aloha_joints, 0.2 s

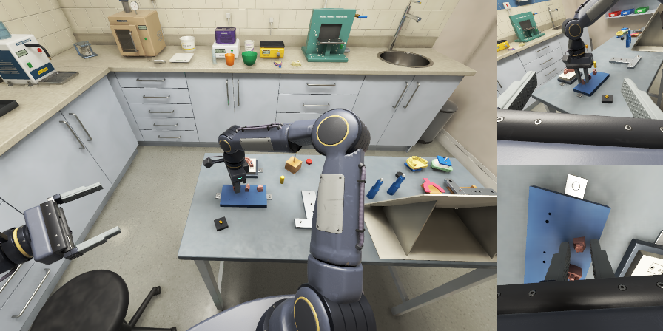R joints 11 44 28 86 -44 65 -53, 531 -176 33, 0 -1 -100, 100 -7 0, 26. L joints 22 12 -5 114 67 84 30, 411 169 247, 27 -96 -7, -93 -24 -29, 110. Torso joints 506. Base. Camera 49 -30 643, 66 -27 -70, -38 -93 0
[0.376, 0.213, -0.088, 1.998, 1.162, 1.467, 0.524, 1.00, 0.199, 0.768, 0.480, 1.502, -0.764, 1.133, -0.923, 0.23, 0.506, 0.000, 0.000, 0.000]

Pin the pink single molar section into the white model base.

[0.376, 0.213, -0.088, 1.998, 1.162, 1.467, 0.523, 1.00, 0.199, 0.770, 0.479, 1.505, -0.766, 1.128, -0.920, 0.23, 0.506, 0.000, 0.000, 0.000]
